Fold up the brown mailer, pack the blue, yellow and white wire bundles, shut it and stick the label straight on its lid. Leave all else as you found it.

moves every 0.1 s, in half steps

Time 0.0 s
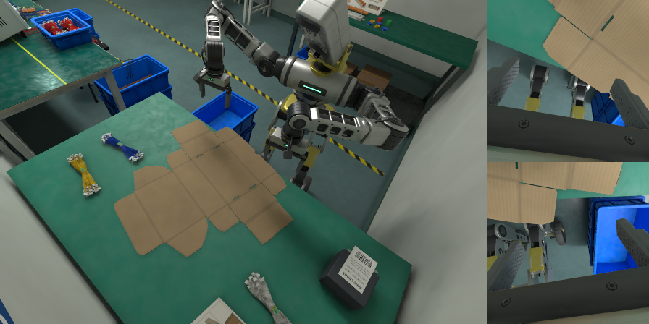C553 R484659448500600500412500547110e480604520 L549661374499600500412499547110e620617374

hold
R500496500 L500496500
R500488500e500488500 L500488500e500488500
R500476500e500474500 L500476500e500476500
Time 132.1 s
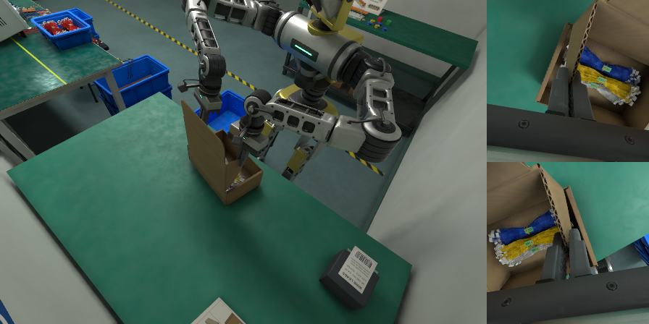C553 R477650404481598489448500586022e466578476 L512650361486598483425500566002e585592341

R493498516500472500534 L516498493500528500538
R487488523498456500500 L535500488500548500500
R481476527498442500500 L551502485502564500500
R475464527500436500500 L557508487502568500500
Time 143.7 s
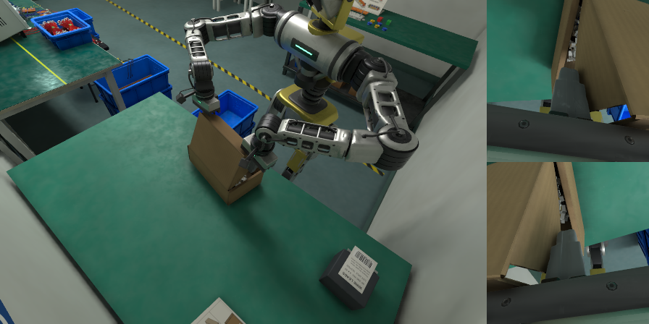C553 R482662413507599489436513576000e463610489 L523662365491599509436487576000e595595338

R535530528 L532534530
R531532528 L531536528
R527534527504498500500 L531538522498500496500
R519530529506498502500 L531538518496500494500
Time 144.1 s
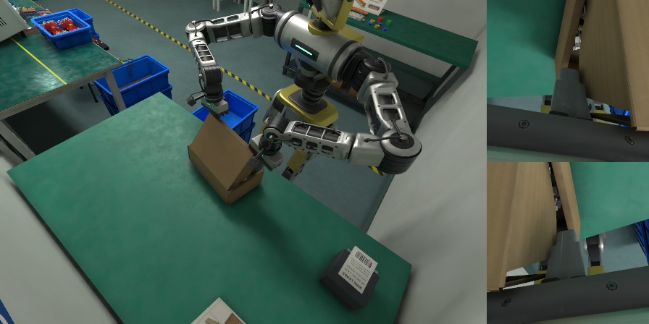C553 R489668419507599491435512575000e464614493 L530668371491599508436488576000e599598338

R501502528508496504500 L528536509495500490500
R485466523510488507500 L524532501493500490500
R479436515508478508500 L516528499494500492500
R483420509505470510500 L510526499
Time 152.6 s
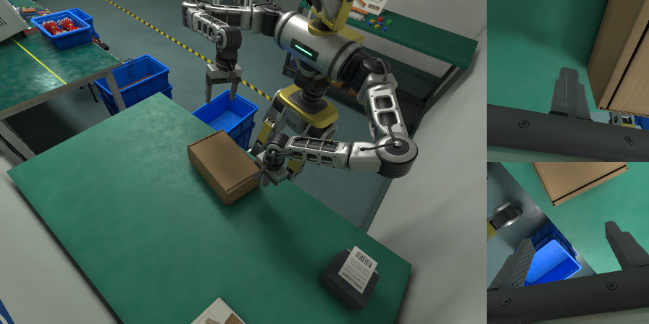C553 R491639424489599491413486454085e461595491 L538679363499600500439500579000e601602338

L523404483
L527412479498502498534
L546450456482520499500
L568490433464538500500
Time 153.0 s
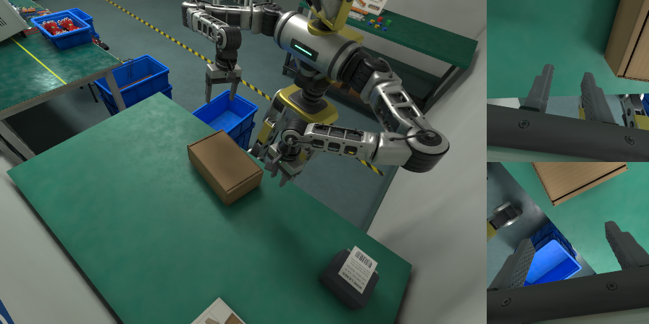C553 R491639424489599491413486454085e461595491 L547664355499600490447508585034e612594337

L576510422458546502500
L576510420456550502500
L576510422456550500500
L574508426458548500500
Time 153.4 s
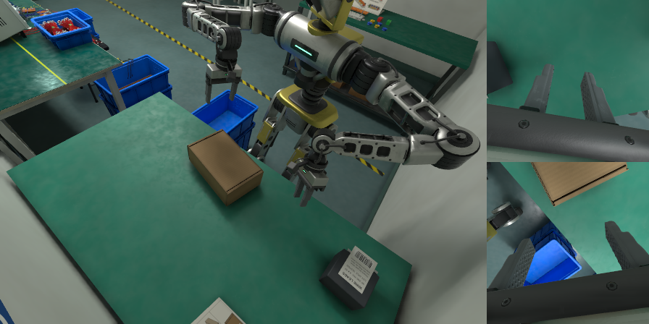C553 R491639424489599491413486454085e461595491 L564667338488591460481537591034e635596342

L574506428458546502500
L576504432458544502500
L581500438460542502500e615502598
L583496444464540500500e604502610
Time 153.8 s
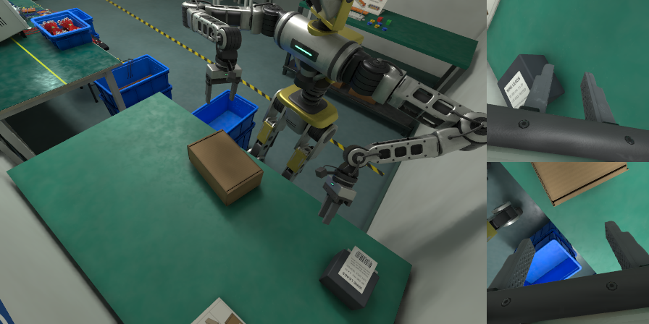C553 R491639424489599491413486454085e461595491 L581667323471576442509563577034e661597360

L587494448466538500500
L589492453466536502500
L592490461468534502500
L592490467472532501500
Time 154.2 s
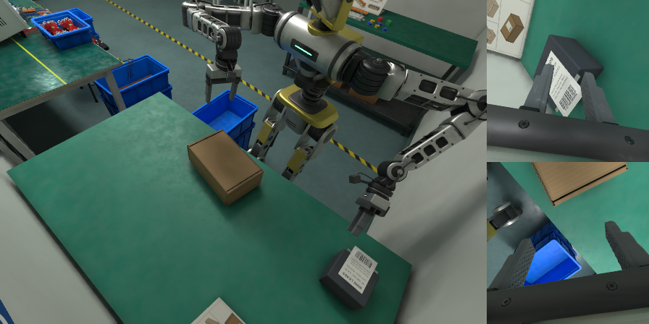C553 R491639424489599491413486454085e461595491 L602665313453560435526580554034e676595383

L594488473474532501500
L587488479476528503500
L553492489486516501500
L514498497
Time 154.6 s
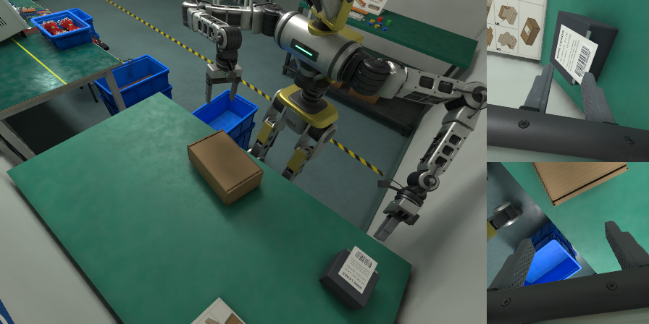C553 R491639424489599491413486454085e461595491 L617663310443550436534586537034e680597397

L498500500498502500500
hold
hold
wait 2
L498500500
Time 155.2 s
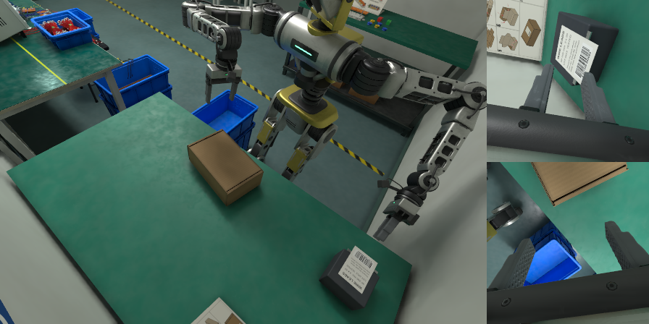C553 R491639424489599491413486454085e461595491 L616663310442550435534587537034e680598397

L496500500
hold
hold
hold
L499528488
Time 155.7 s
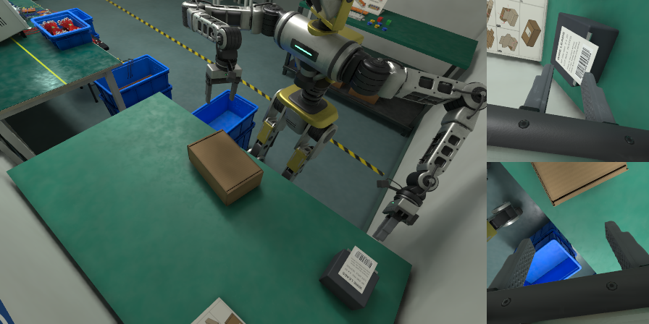C553 R491639424489599491413486454085e461595491 L616663310442550436534587537034e680598397

L497556474502500502500
R500500498 L492556470
L485542473
L481530475
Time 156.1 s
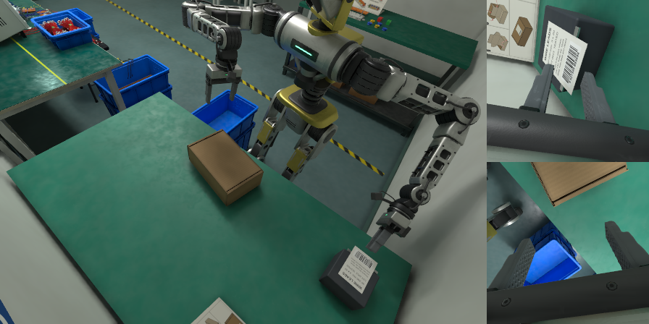C553 R491639424489599491413486454085e461595491 L614674304441550436533587537034e678608391

L481524475
L489514485
L496504496
hold
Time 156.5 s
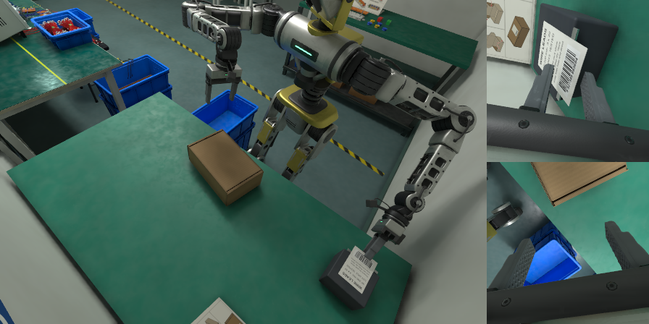C553 R491639424489599491413486454085e461595491 L611678300442550436533587537034e676611387

L500500500500500500466
hold
hold
hold
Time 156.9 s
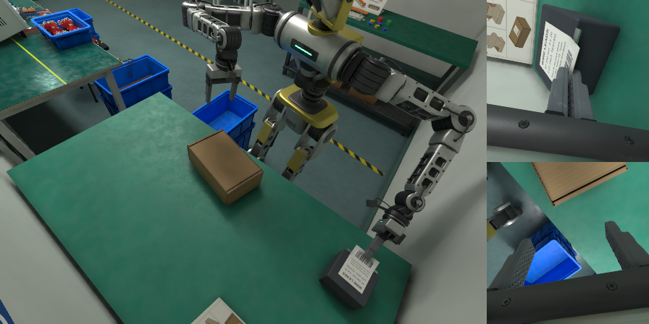C553 R491639424489599491413486454085e461595491 L611676300441549436533587537002e676611387

L502508502502500498500
hold
hold
R475520517504506494500 L506496506
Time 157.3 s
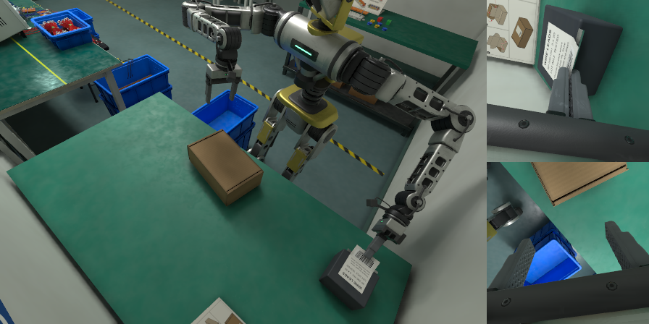C553 R491639424489599491413486454085e461595491 L611676300441548435532588536001e676612387

R452542534507512490500 L507478510
R444548543507514490500 L511460515
R444546543507514490500 L509442511
R444548539507514490500e505512552 L510430507
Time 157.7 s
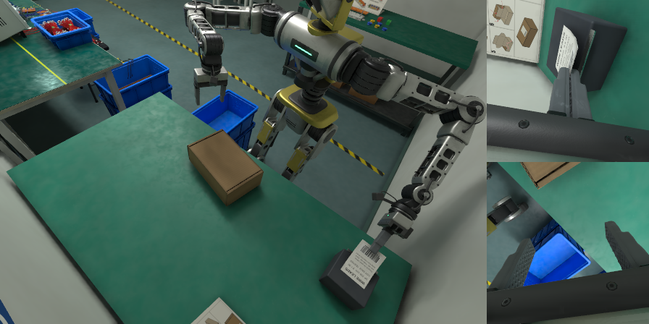C553 R479649433496600497408495462085e462600503 L613668302442550436533587537000e678602389

R448546535507512490500 L508418508
R469526522 L509410511
R490508507 L501416512
R500500500500502502500 L463454520500502502500
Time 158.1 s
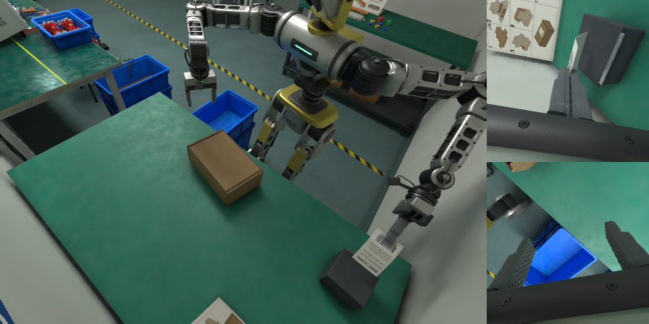C553 R472655438500600500406500467085e463602509 L614649305442550436534586537000e679584392

L420492530500504502500
R500500500 L402508533500504500500
L400512535500504500500
L400512537498504500500
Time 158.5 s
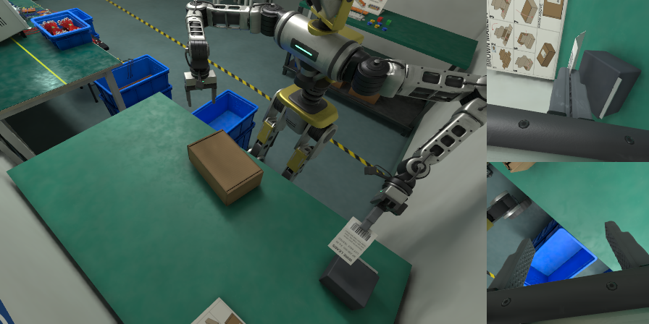C553 R472655438500600500405500468085e463602509 L594649312440550438534586537000e676586385

L400512537498504500500
L400512537500504500500
L400510535500504500500
L402510535500504500500
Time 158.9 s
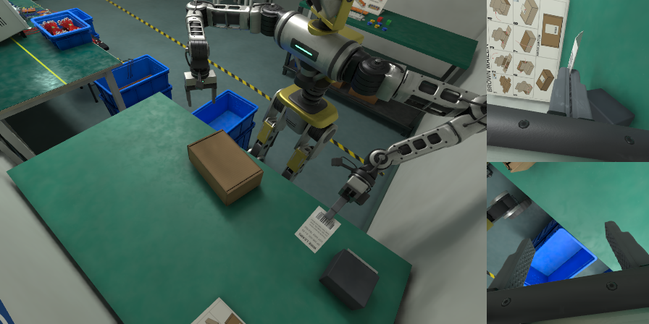C553 R472655438499600500405499468085e463602509 L572652320438550439535587535000e669593370

L402512537500504500500
L402512537500504500500
L402510537500504500500
L406506541500504500500
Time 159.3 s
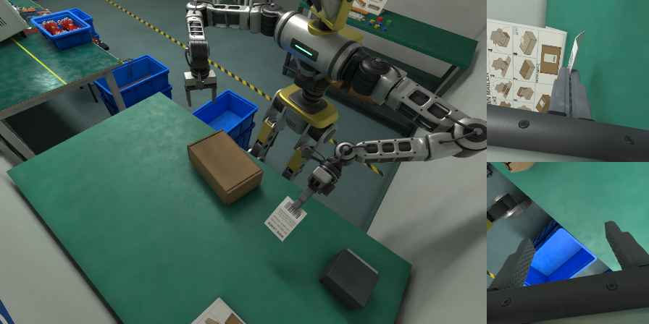C553 R472655438499600500405499468085e463602509 L550654328436550441536587534000e651598351

L411502549
L419496560e388512450
L422490568
L426484574500502500500
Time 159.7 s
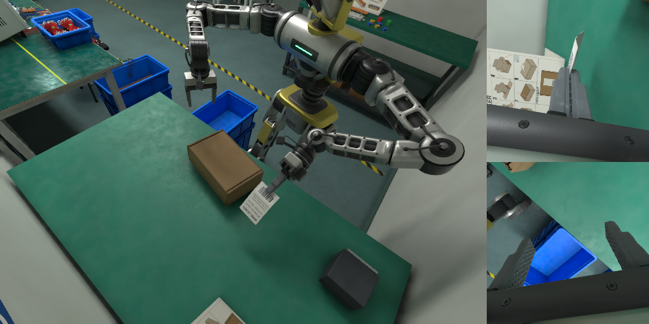C553 R472655438499600500405499468085e463602509 L531653341435550442536587534000e626601340

L430486578
L436488581e378518494
L440492583e376518505
L443498587500502500500e379522518
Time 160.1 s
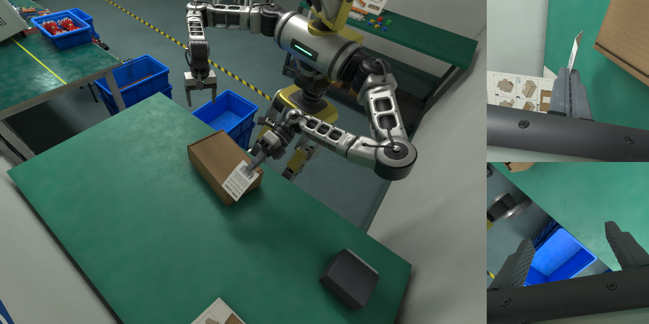C553 R472655438499600500405499468085e463602509 L517651359435550443537587534000e599605338

L447504591500504500500e384526530
L451508594500504500500e390530540
L453508596500504500500e397532549
L453508596500504500500e403528557
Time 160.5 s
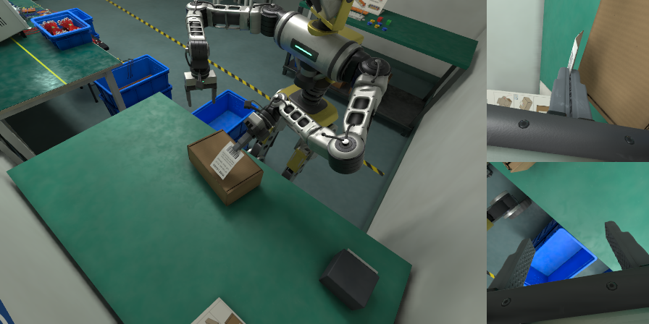C553 R472655438499600500405499468085e463602509 L506652379434550444538587533000e575612347

L455508590500504500500
L473504555
L493502518
L500500500
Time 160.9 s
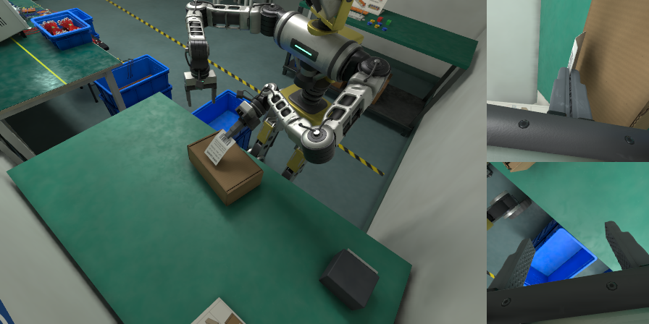C553 R472655438500600500405499468085e463602509 L500653392433550445538587532000e563616356

hold
hold
hold
hold
L502502498
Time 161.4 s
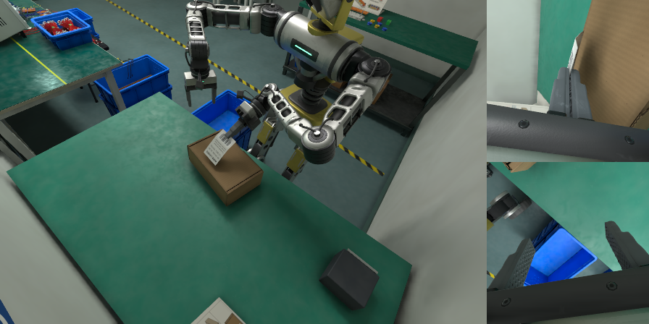C553 R472655438500600500405500468085e463602509 L500653392433550445538587532000e563615356

hold
hold
hold
L498512502500502500500
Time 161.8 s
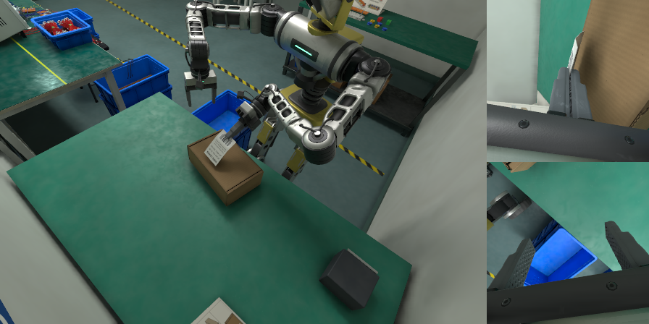C553 R472655438500600500405500468085e463602509 L500653392433550445538587532000e563615355

L496524502498502500500
L498526502
L502524502
L508524506
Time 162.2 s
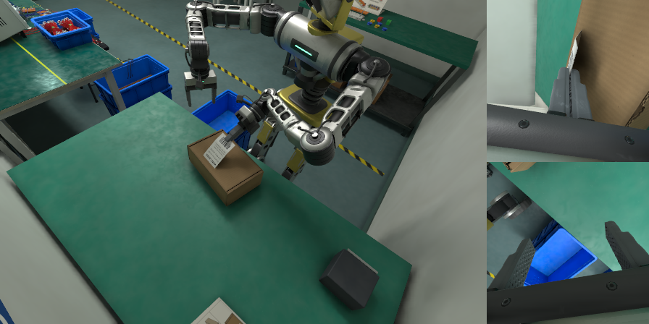C553 R472655438500600500405500468085e463602509 L500658392432550445539587531000e563618356

L512524509
L512526509
L510528509
L508528506
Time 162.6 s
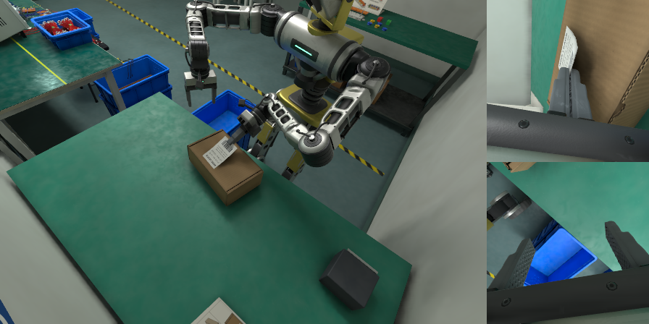C553 R472655438500600500405499468085e463602509 L502664394432550446539587531000e564622358

L506526504
L504522502
L504518502
L502514502e498500502
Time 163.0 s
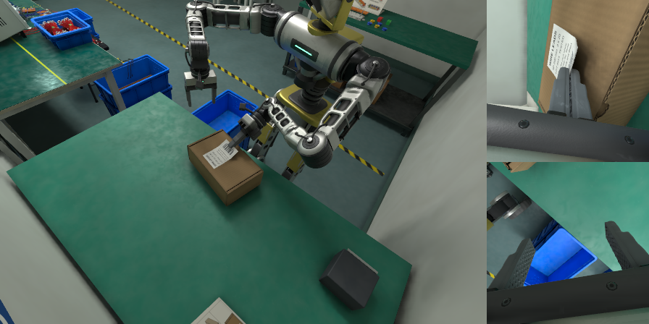C553 R472655438500600500405500468085e463602509 L503669395432550445539587531000e564625359

L502510502
R502500502
L500500500500500500512
L500498500
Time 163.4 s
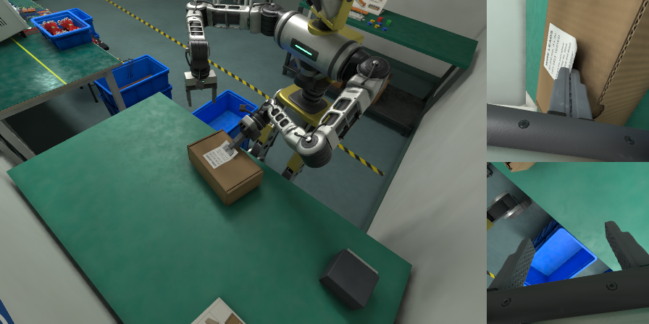C553 R472655438500600500405499468085e463602509 L503671395432549445539587531007e564625359

L500496500
hold
hold
hold
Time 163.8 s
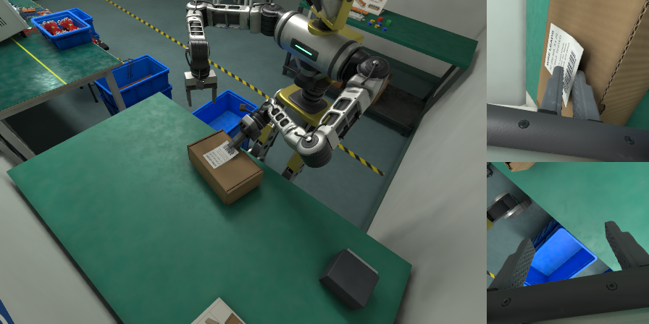C553 R472655438500600500405500468085e463602509 L503670395432549445539587531012e564625359

hold
hold
L513488511504500496500
L525474519509500490500
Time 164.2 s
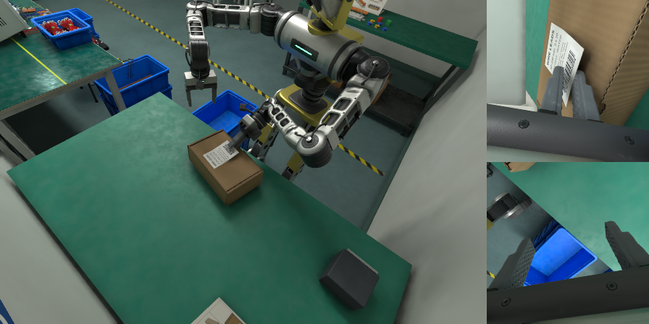C553 R472655438500600500405500468085e463602509 L504669396433551446539586532012e564624359

L521464517515500479500
L508464506526500467540
L492474492534498458540
L479490483541500450540
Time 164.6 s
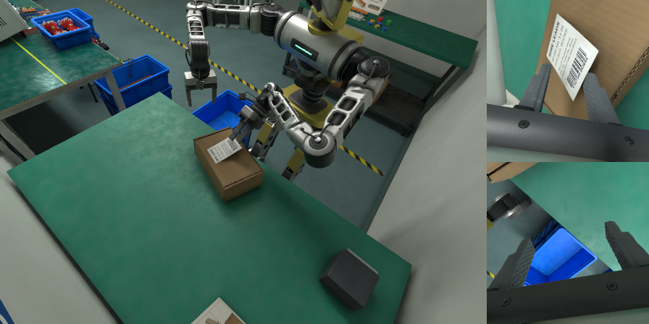C553 R472655438500600500405499468085e463602509 L506662397448574457557567546053e566620355

L469506476543500446518
L465518472543500446500
L467524474541500452500
L471526478536500460500
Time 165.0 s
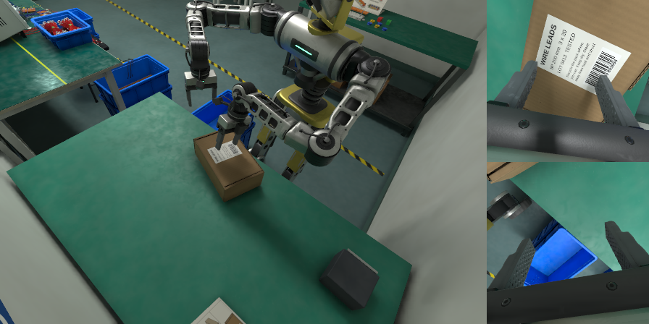C553 R472655438500600500405499468085e463602509 L499665391483597485576523561071e565617355

L481528485526500471500
L491532489513500483500
L496536496504500492500
L500536500
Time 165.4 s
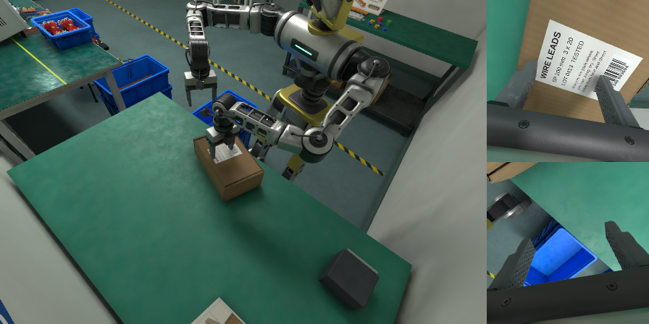C553 R472655438499600500405499468085e463601509 L496672389498600499578502563071e562619358

L500524500
hold
L500494498
L500480498500500500460
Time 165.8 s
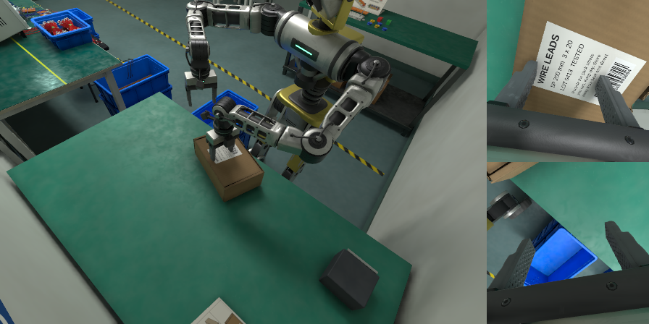C553 R472655438500600500405499468085e463602509 L496674389498600498578503563071e562620359

L500476500500500500460
L500486502500500500460e498488496
L500504500500500500484
L500518498
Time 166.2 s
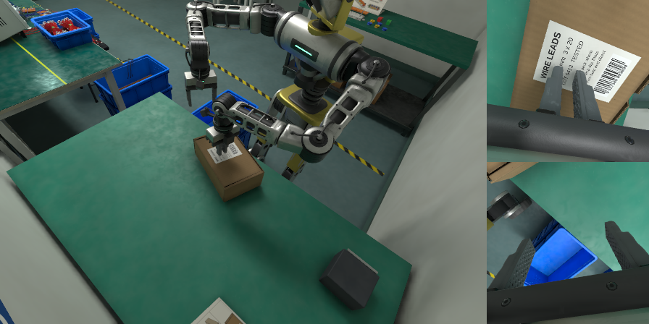C553 R472655438500600500405500468085e463602509 L496671389498600498578503563014e561618358

L500522500
L500520502
L500512500
L500508500
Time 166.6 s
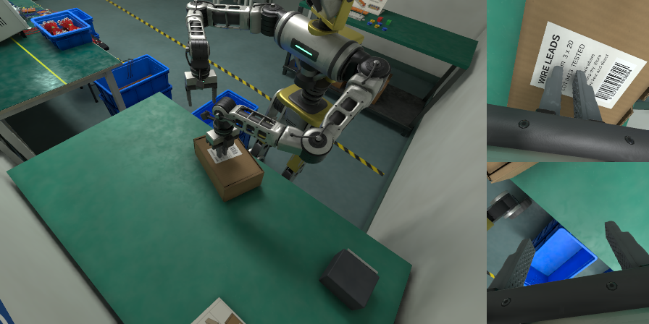C553 R472655438499600500405499468085e463602509 L496674389497600498578503563014e562620358

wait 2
L500488500
L500466500502500498540
L500448500502500500540
L506448496500498500540
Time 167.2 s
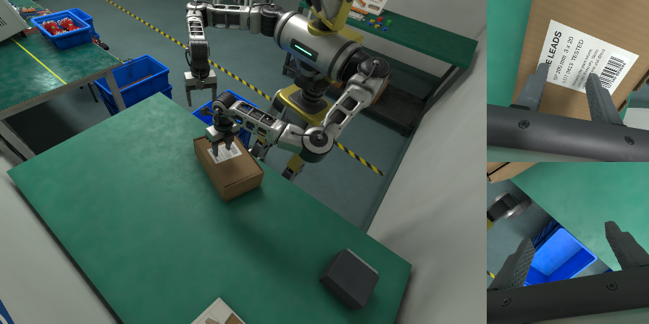C553 R472655438500600500405500468085e463602509 L496668389498600499578502563055e561617358

L531462474500494500525
L559480449500488498500
L573486440502484498500
L575488440502484498500e579490454
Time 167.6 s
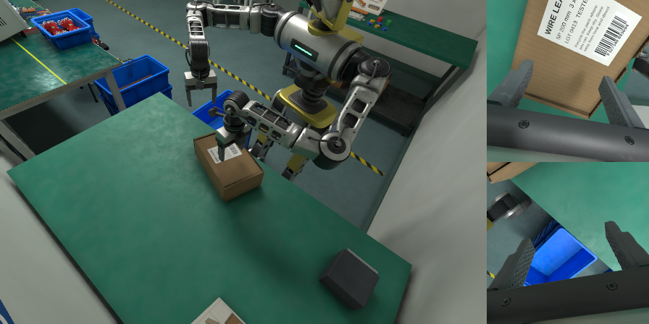C553 R472655438500600500405500468085e463602509 L507662380498600499572502569080e572615349

L571488440500486500500
L571486440500486500500
L573488440500486498500
L573488440502484498500
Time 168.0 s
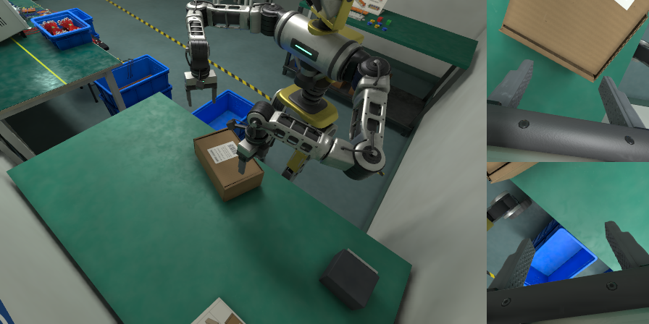C553 R472655438500600500405500468085e463602509 L523659366498600499564502577080e591613342

L571486442502484498500
L571486440500486498500
L573488440500486498500
L567488445500486498500
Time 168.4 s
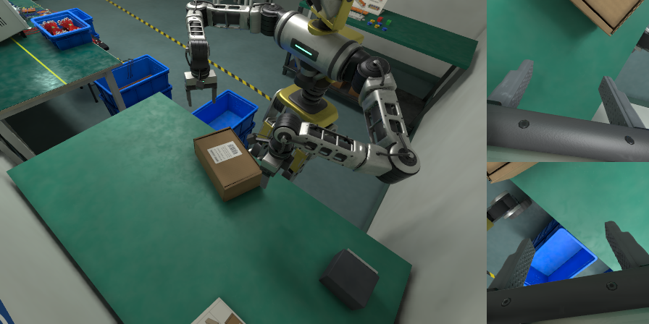C553 R472655438500600500405500468085e463602509 L537656354499600500556501583080e610610339

L540492466500492498500
L513498489
hold
L500500500500500500500
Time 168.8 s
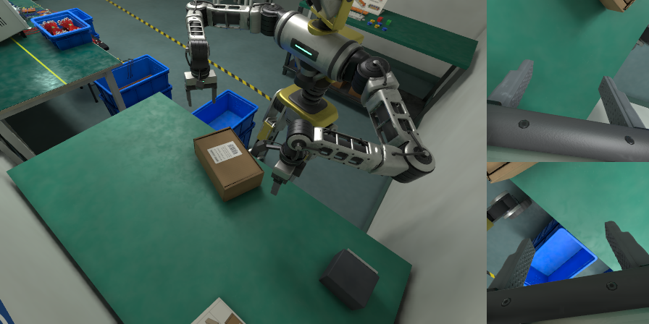C553 R472655438500600500405500468085e463602509 L545655349500600500552500585080e615608339

L496502506500500500491
L470508528500508500500
L443514555500518500500
R498500500 L430516566500520502500e422512502
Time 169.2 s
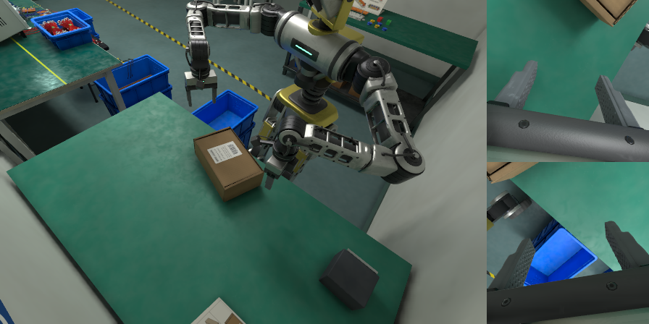C553 R472655438499600500405499468085e463602509 L538657355500600500558500582071e608611339

L430516568498520502500e417512508
L432516567498522502500
L432518567500522500500
L432518569500520500500
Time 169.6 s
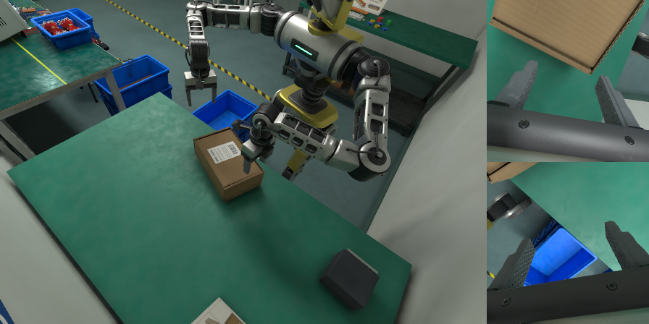C553 R472655438499600500405499468085e463601509 L523660370499600499570501571071e589614342

L432516569500520502500
L432516567500522502500
L430518566500522502500
L430518566498520502500
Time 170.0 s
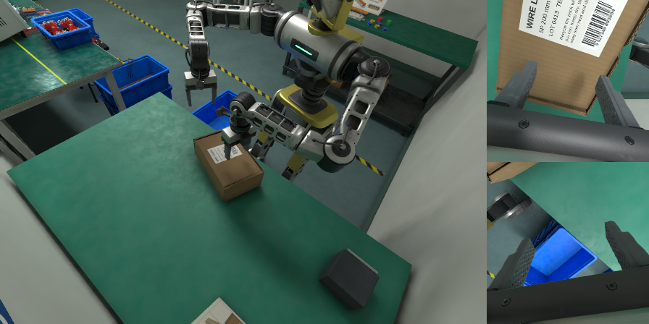C553 R472655438499600500405499468085e463601509 L508664385499600500581501559071e571617351

L439518563498518502500
L462524538500512502500
L487534511
L500538498
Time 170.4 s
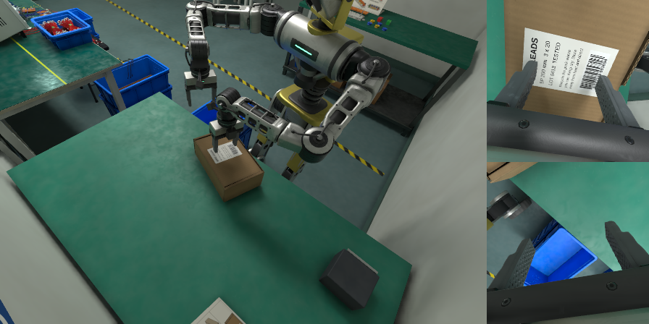C553 R472655438500600500405499468085e463601509 L499670394498600499586502551071e562619358

L502536498
L502524500
L500512500
hold
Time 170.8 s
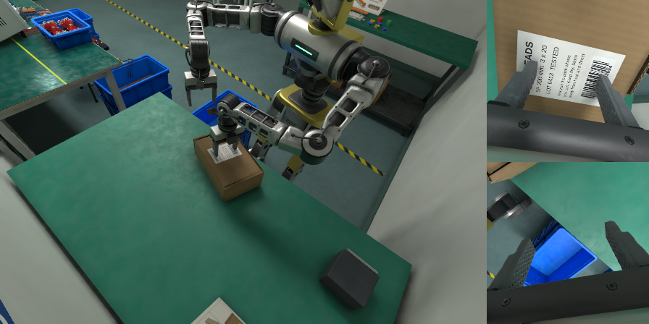C553 R472655438499600500405499468085e463601509 L499674394497600499586503551070e563621358

hold
L500490500e496488496
L500470500502500498510
L500450500
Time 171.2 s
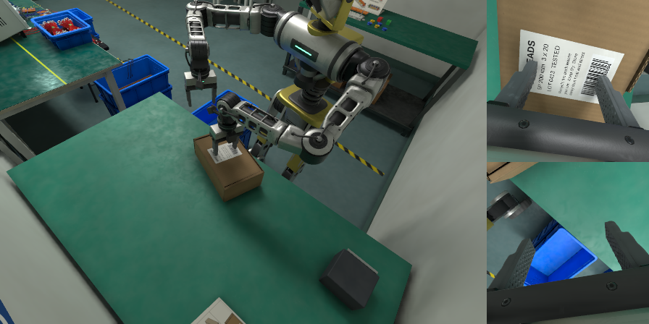C553 R472655438500600500405500468085e463602509 L499672394497600499586503551071e562619358

L506442494
L528458469500494498500
L551478443500486498500
L564486431500484500500
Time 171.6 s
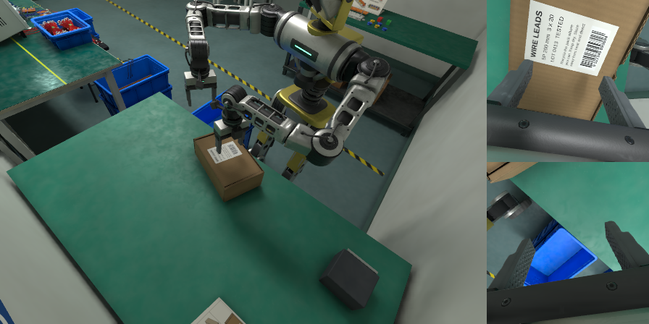C553 R472655438500600500405500468085e463602509 L505663387498600499583502556080e568615352

L566486429502486500500
L564488431502486498500
L564488431500484498500
L564486431500484498500
